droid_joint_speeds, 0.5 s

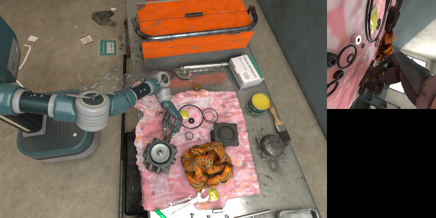R joints 79 16 -115 56 39 -104 54, 622 -272 53, -44 -80 -42, 88 -48 0, 0, tips 6 35 124, 26 56 125, 7 45 76, -10 40 68, -21 40 61. Torso joints 356. Camera 553 -514 862, 8 40 -91, 99 -15 2

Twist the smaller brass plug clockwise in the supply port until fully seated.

[0.00, 0.00, 0.00, 0.00, 0.00, 0.00, 0.00, 0.87, -0.010, -0.019, 0.001, 0.002, 0.021, 0.003, 0.000, 0.000, 0.000, 0.000, 0.000, 0.000, 0.000, 0.000, 0.000, 0.000]
